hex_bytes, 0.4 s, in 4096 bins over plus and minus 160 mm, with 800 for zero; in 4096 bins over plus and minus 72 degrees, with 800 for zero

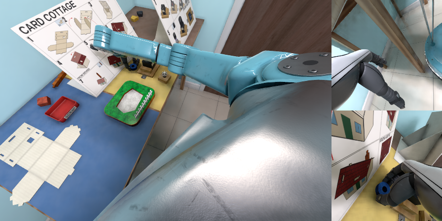R -177 439 504, 0 100 0, 45 0 89, 35, tips 15 20 124, 21 69 126, 4 70 125. L -247 729 -307, 0 100 0, 41 0 -91, 96, tips 15 12 123, 21 -106 124, 4 -106 125. Base. Camera 1236, 0 89 47, 100 0 0

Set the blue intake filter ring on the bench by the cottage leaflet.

7F88076FC8018008078847FC7A78018048688027FF85C803800800800800800800000800800800800800800800800800800800800
